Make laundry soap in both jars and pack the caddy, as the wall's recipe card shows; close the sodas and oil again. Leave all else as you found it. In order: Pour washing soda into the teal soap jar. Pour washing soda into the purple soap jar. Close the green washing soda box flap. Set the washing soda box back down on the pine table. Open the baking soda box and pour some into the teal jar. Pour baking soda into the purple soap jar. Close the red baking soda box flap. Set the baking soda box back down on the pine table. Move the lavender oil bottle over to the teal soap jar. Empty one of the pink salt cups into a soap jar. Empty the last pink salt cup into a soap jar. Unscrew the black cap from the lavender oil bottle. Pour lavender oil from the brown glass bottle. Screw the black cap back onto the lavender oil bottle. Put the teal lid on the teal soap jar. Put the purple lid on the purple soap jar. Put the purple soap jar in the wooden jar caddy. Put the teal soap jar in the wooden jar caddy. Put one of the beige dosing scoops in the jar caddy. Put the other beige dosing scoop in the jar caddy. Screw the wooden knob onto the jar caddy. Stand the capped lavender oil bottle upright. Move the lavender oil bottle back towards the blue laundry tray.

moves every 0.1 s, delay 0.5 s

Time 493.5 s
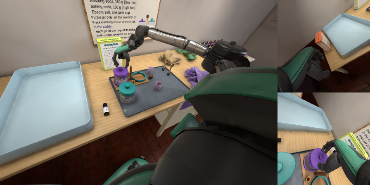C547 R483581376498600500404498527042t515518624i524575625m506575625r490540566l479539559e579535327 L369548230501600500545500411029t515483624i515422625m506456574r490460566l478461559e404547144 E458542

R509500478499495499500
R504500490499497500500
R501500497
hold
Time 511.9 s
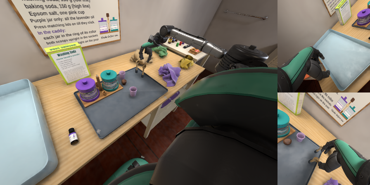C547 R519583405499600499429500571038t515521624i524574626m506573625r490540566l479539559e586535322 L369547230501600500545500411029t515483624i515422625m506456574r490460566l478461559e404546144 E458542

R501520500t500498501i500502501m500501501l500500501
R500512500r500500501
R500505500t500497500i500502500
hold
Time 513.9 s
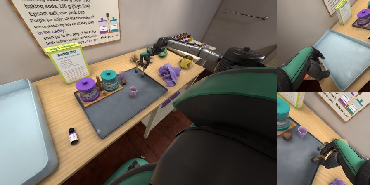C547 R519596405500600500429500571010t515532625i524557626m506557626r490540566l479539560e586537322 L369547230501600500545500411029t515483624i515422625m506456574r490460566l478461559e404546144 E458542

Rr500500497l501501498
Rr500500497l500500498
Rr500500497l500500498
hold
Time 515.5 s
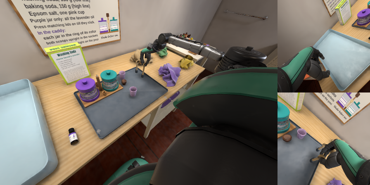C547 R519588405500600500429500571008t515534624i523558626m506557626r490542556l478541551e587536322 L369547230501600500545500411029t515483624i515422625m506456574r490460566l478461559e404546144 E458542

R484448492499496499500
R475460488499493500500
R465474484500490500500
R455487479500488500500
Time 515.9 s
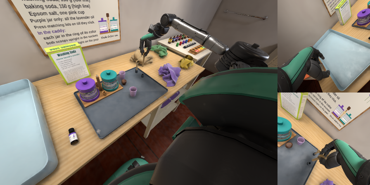C547 R515565404500600501427500568008t515534624i523558626m506557626r490543555l478541551e585533323 L369547230501600500545500411029t515483624i515422625m506456574r490460566l478461559e404546144 E458542

R449496476500486500500e477498511
R446500475500485500500e474498511
R446500474500486500500e471498511
R446500474500486501500
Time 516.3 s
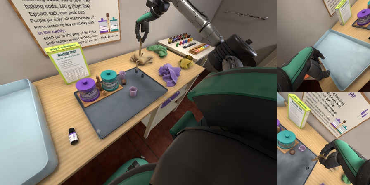C547 R505548399500600500420500560008t515534624i523558626m506556626r490543555l478541551e577531328 L369547230501600500545500411029t515483624i515422625m506456574r490460566l478461559e404546144 E458542

R446500475500485501500
R447500475500485500500
R448502475500486500500
R455512478500488501500
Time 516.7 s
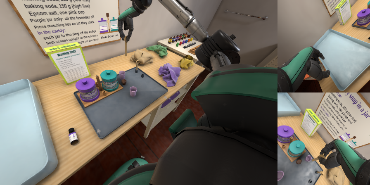C547 R482547388501600500409501542008t515534624i523558626m506556626r490543555l478541551e565530333 L369547230501600500545500411029t515483624i515422625m506456574r490460566l478461559e404546144 E458542

R464524482500491501500
R475538488500493501500e490513500
R483550492500495500500e495515500
R487555494500497500500
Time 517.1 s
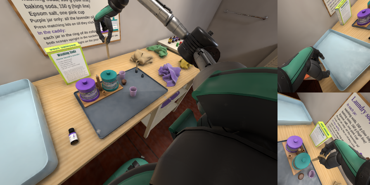C547 R458547377501600500402501521008t515534624i523558626m506556626r490543555l478541551e549531337 L369547230501600500545500411029t515483624i515422625m506456574r490460566l478461559e404546144 E458542

R489553495500497501500
R492540496
R495526497500499500500
R497513498500499500500
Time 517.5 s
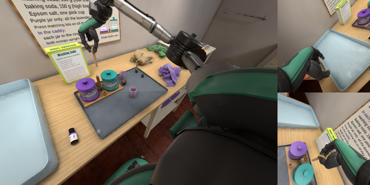C547 R446563371501600500400501510008t515534624i523558626m506556626r490543555l478541551e543536337 L369547230501600500545500411029t515483624i515422625m506456574r490460566l478461559e404546144 E458542

hold
hold
hold
R499504501
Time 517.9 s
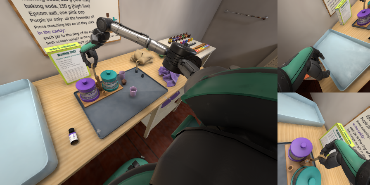C547 R442581369500600500400500507008t515534624i523558626m506556626r490543555l478541551e541543336 L369547230501600500545500411029t515483624i515422625m506456574r490460566l478461559e404546144 E458542

R497508502501500499500
R496510502
R497510501500500499500
R499509500
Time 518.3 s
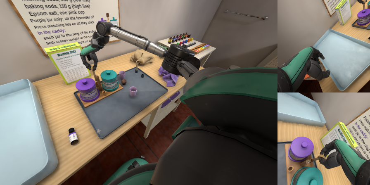C547 R442582369500600500400500506008t515534624i523558626m506556626r490543555l478541551e541544336 L369547230501600500545500411029t515483624i515422625m506456574r490460566l478461559e404546144 E458542

R500506500t500516494i499490496
R501503500
hold
hold
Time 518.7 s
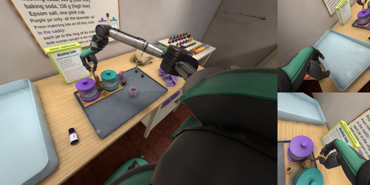C547 R440586370502600500400502506008t515534624i523558626m506556626r490543555l478541551e539545336 L369547230501600500545500411029t515483624i515422625m506456574r490460566l478461559e404546144 E458542

R500500500
hold
hold
R500503499
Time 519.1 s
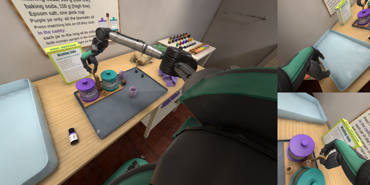C547 R440588370502600500400502506007t514534624i524556625m506557626r490543555l478541551e539546336 L369547230501600500545500411029t515483624i515422625m506456574r490460566l478461559e404546144 E458542

R500506499
R500509500
R500511500
R500510500t503516495
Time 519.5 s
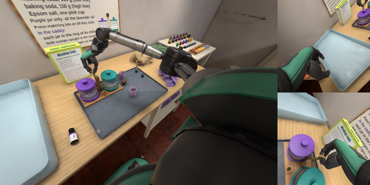C547 R440588370502600500400502506007t514534624i524556625m506557626r490543555l478541551e539546336 L369547230501600500545500411029t515483624i515422625m506456574r490460566l478461559e404546144 E458542

R500507500
hold
R500501499
hold
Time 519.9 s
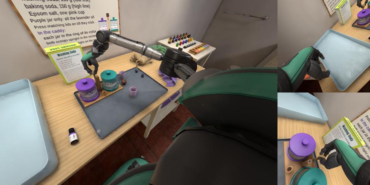C547 R440592370502600500400502506007t514534624i524556625m506557626r490543555l478541551e539547335 L369547230501600500545500411029t515483624i515422625m506456574r490460566l478461559e404546144 E458542

hold
hold
hold
hold
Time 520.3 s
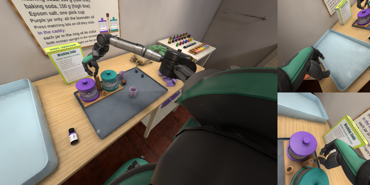C547 R440594370502600500400502506007t515534624i524556625m506556626r490543555l478541551e539548335 L369547230501600500545500411029t515483624i515422625m506456574r490460566l478461559e404546144 E458542

hold
hold
hold
hold
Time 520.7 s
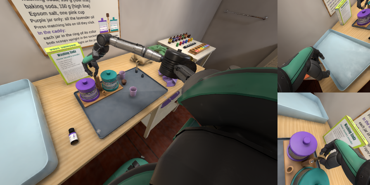C547 R440594370502600500400502506007t515534624i524556625m506556626r490543555l478541551e539548335 L369547230501600500545500411029t515483624i515422625m506456574r490460566l478461559e404546144 E458542

hold
hold
hold
hold
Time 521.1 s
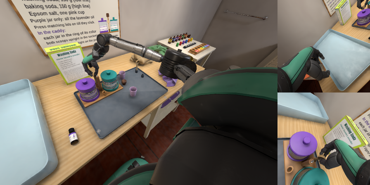C547 R440594370502600500400502506007t515534624i524556625m506556626r490543555l478541551e539548335 L369547230501600500545500411029t515483624i515422625m506456574r490460566l478461559e404546144 E458542

Rt503516495m500492496
Rt501508498i499496499m500496498
Rt499500500i500501500m499500500
Rt500499500m500501500
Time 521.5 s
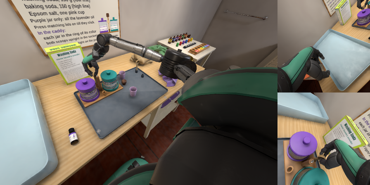C547 R440594370502600500400502506007t515534624i524556625m506556626r490543555l478541551e539548335 L369547230501600500545500411029t515483624i515422625m506456574r490460566l478461559e404546144 E458542

Rt500499500i500502500m500502500
Rt500498500i500502500m500502500
Rt500497500i500503500m500504500
Rt500492500i500510500m500511500r500499502l501498502
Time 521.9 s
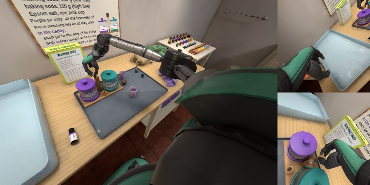C547 R440594370502600500400502506009t515533624i525557625m506557626r490543555l478541551e539548335 L369547230501600500545500411029t515483624i515422625m506456574r490460566l478461559e404546144 E458542

Rt501492500i500511500m501511500r500498506l501498505
Rt501495500i499508500r500498504l501498505
Rr500497504
Rr500499505l500500502
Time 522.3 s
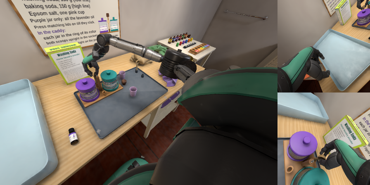C547 R440594370502600500400502506014t514530624i525560625m505560626r490543555l478541551e539548335 L369547230501600500545500411029t515483624i515422625m506456574r490460566l478461559e404546144 E458542

Rl500500502
R500496500r500501503
R500491500r500500502l500500502
R502483502e502490502
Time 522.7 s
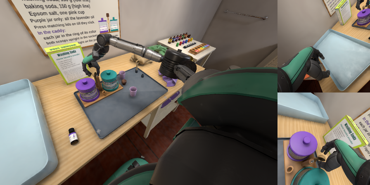C547 R440594370502600500400502506032t515523624i524570625m506570626r490541561l479539556e539548335 L369547230501600500545500411029t515483624i515422625m506456574r490460566l478461559e404546144 E458542

R505476504500501500500
R512470509500504500500
R522469516500507500500
R531472523500510500500
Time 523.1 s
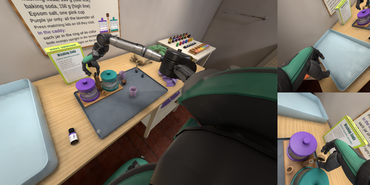C547 R440592370502600500400502506032t515523624i524570625m506571626r490540565l479539558e539548335 L369547230501600500545500411029t515483624i515422625m506456574r490460566l478461559e404546144 E458542

R537478528500512500500
R540485531500513500500
R543493533500514500500
R544498534500514500500e526493496
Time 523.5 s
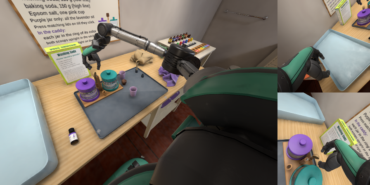C547 R446580374502600500401501512032t515523624i524570625m506571626r490540566l478539559e543542336 L369547230501600500545500411029t515483624i515422625m506456574r490460566l478461559e404546144 E458542

R545499535500514500500
R545499535500515500500
R545500534500515500500
R544503534500514500500
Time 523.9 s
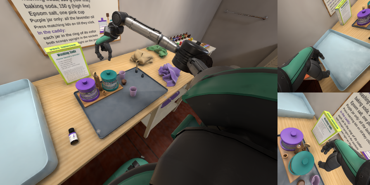C547 R463573387501600500405501531032t515523624i524570625m506571626r490540566l478539559e554540336 L369547230501600500545500411029t515483624i515422625m506456574r490460566l478461559e404546144 E458542

R543507533500514500500
R541512531500513500500
R538517529500512500500
R530517523501510500500
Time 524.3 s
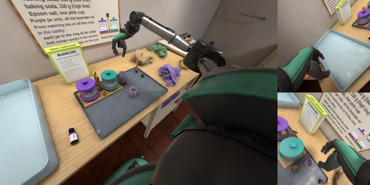C547 R482573402501600500414501551032t515523624i524570625m506571626r490540566l478539559e563538334 L369547230501600500545500411029t515483624i515422625m506456574r490460566l478461559e404546144 E458542

R521513516501507500500
R511507508500504500500
R504502503
hold
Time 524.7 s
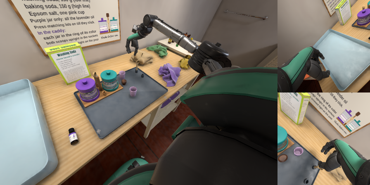C547 R500578416500600499426501567032t515523624i524570625m506571626r490540566l478539559e566539333 L369547230501600500545500411029t515483624i515422625m506456574r490460566l478461559e404547144 E458542

hold
R500500499
R500505499501500500500
R501512499
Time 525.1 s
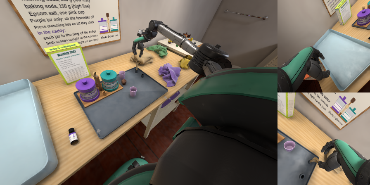C547 R507582420500600499431501572032t515523624i524570625m506571626r490540566l478539559e567540332 L369547230501600500545500411029t515483624i515422625m506456574r490460566l478461559e404546144 E458542

R501520499
R501525499e502503499
R501523499
R501517499
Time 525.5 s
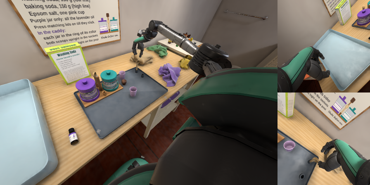C547 R507583420500600500431500572032t515523624i524570625m506571626r490540566l478539559e567540332 L369547230501600500545500411029t515483624i515422625m506456574r490460566l478461559e404546144 E458542

R500512499
R500507500
R500503500
hold
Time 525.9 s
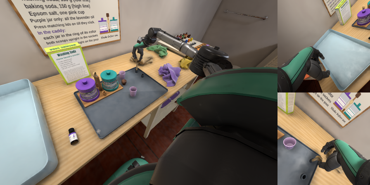C547 R507592420500600500431500572032t515523624i524570625m506571626r490540566l478539559e568542332 L369547230501600500545500411029t515483624i515422625m506456574r490460566l478461559e404546144 E458542

hold
hold
Rt500505500i500495500m500494500
hold
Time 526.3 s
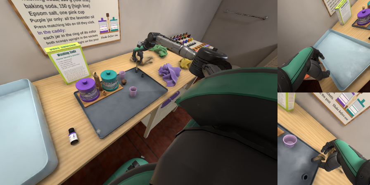C547 R507596420500600500431500572032t515523624i524570625m506571626r490540566l478539559e568543332 L369547230501600500545500411029t515483624i515422625m506456574r490460566l478461559e404546144 E458542

Rt500505500i500495500m500494500
Rt500504500i500495500m500494500
Rt500504500i500495500m500494500
Rt500504500i500495500m500494499
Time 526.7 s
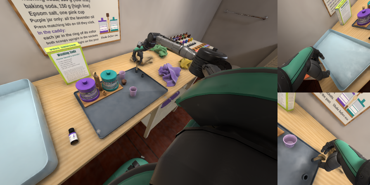C547 R507596419500600500431500572030t515524624i524569625m506569626r490540566l478539559e568543332 L369547230501600500545500411029t515483624i515422625m506456574r490460566l478461559e404546144 E458542

Rt500504500i500495500m500494499
Rt500504500i500495500m500494500
Rt499500500i500494500m499500500
Rt500505498i499498499m500499499
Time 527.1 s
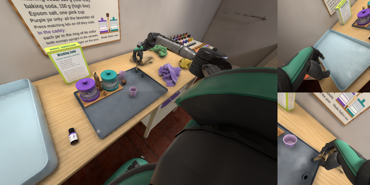C547 R507596419500600500431500572016t515530624i524562625m506561626r490540566l478539559e568543332 L369547230501600500545500411029t515483624i515422625m506456574r490460566l478461559e404546144 E458542

Rt501513496i499496498m500496497r500500498l501500498
Rt502517494i499495497m500493496r500500497
Rt502512497i499495498m499495498r500500497l501501497
Rt502512497i499494498m499494498r500500497
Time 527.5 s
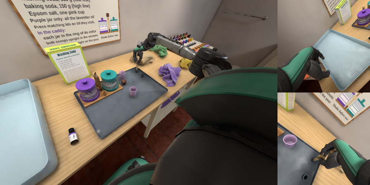C547 R507596419500600500431500572010t515531625i524557626m506556626r490540566l478539559e568543332 L369547230501600500545500411029t515483624i515422625m506456574r490460566l478461559e404546144 E458542

Rr500500497l501500498
Rt502513496i498493498m500494497r500500497l500500498
Rr500500497l500500498
Rm500494497r500500497l500500498
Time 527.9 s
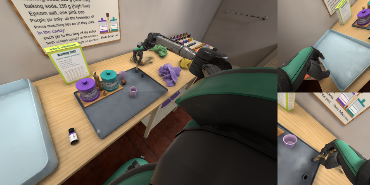C547 R507596419500600500431500572008t515534624i524558625m506557625r490540564l479539557e568543332 L369547230501600500545500411029t515483624i515422625m506456574r490460566l478461559e404546144 E458542

Ri499492497r500501497l500501498
Rt501514496l500501498
R500495500m500493497
R501490500t502515495r499501499l500501499
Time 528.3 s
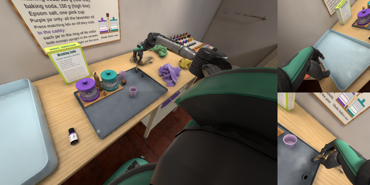C547 R507596419500600500431500572008t515534624i524558626m506556625r490540560l479540554e568543332 L369547230501600500545500411029t515483624i515422625m506456574r490460566l478461559e404546144 E458542

R501480500
R500470500r500501499
R500461499t502516495i498492497r500502499
R500454499
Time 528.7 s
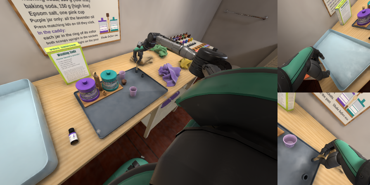C547 R507595419500600500431500572008t515534624i524557625m506556625r490541557l479541552e568543332 L369547230501600500545500411029t515483624i515422625m506456574r490460566l478461559e404546144 E458542

R498451498500498500500m499492496
R495451494500495500500t502516494i498491497
R488462483500487500500
R480477470500478500500
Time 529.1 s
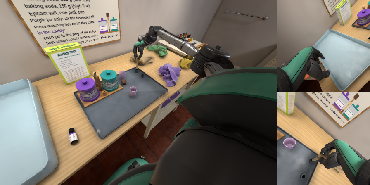C547 R507584419500600500431500572008t515534624i524558625m507556625r490542556l478542551e568540332 L369547230501600500545500411029t515483624i515422625m506456574r490460566l478461559e404546144 E458542

R472490460500471500500e503496499
R468497455500467500500e500499500
R467499452499464500500
R466500451499463500500
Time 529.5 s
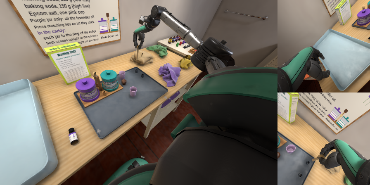C547 R505564416500600500424500565008t516534624i524558626m507556625r490543556l478542551e567535333 L369547230501600500545500411029t515483624i515422625m506456574r490460566l478461559e404546144 E458542

R465501451499464501500
R465501451499464501500
R466501451499464500500
R466501451499464500500e471501506
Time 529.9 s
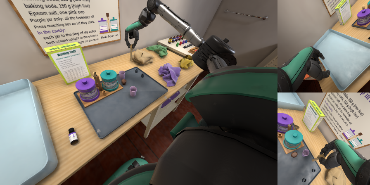C547 R492561397500600501403500523008t516534624i524558626m507556625r490543556l478542551e567535333 L369547230501600500545500411029t515483624i515422625m506456574r490460566l478461559e404546144 E458542

R465501451499464500500
R466501452499464500500
R470508458499468500500
R476516466500475500500
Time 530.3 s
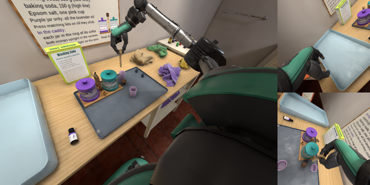C547 R477561376500600501405500470008t516534624i524558626m507556625r490543556l478542551e558537335 L369547230501600500545500411029t515483624i515422625m506456574r490460566l478461559e404546144 E458542

R485530479500484500500
R494542490499493500500e498515498
R499539497499498500500e503512499
R500527500
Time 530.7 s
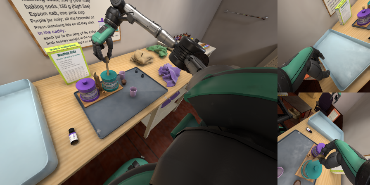C547 R462563357500600500433500426008t516534624i524558626m507556625r490543556l478542551e544538337 L369548230501600500545500411029t515483624i515422625m506456574r490460566l478461559e404546144 E458542

R500514500
hold
hold
hold
